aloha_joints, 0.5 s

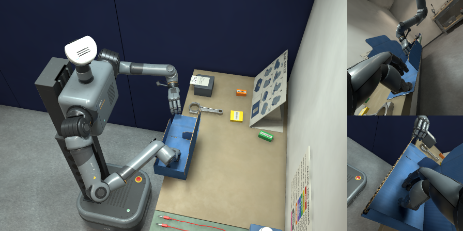R joints 20 38 -48 113 55 -67 -30, 433 -41 821, 0 -9 -100, 10 99 -9, 32, tips 17 23 123, 26 71 124, 6 71 125, -15 71 121. L joints -23 37 14 109 108 -76 -88, 374 294 849, 23 -47 -85, -24 82 -52, 31, tips 17 -23 124, 26 -70 125, 6 -71 124, -15 -71 121. Torso joints 706. Base. Camera 709 -998 2406, -16 62 -77, 97 23 -2
[-0.400, 0.645, 0.238, 1.903, 1.877, -1.332, -1.528, 0.33, 0.017, -0.023, 0.124, 0.026, -0.070, 0.125, 0.006, -0.071, 0.124, -0.015, -0.071, 0.121, 0.345, 0.661, -0.830, 1.980, 0.960, -1.166, -0.519, 0.33, 0.017, 0.023, 0.123, 0.026, 0.071, 0.124, 0.006, 0.071, 0.125, -0.015, 0.071, 0.121, 0.706, 0.000, 0.000, 0.000]

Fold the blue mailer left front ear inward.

[-0.655, 0.440, 0.243, 2.026, 1.881, -1.307, -1.955, 0.32, 0.017, -0.023, 0.123, 0.026, -0.070, 0.125, 0.006, -0.071, 0.124, -0.015, -0.071, 0.121, 0.346, 0.657, -0.843, 1.963, 0.950, -1.169, -0.521, 0.35, 0.017, 0.022, 0.124, 0.026, 0.075, 0.126, 0.006, 0.071, 0.125, -0.015, 0.071, 0.121, 0.705, 0.000, 0.000, 0.000]
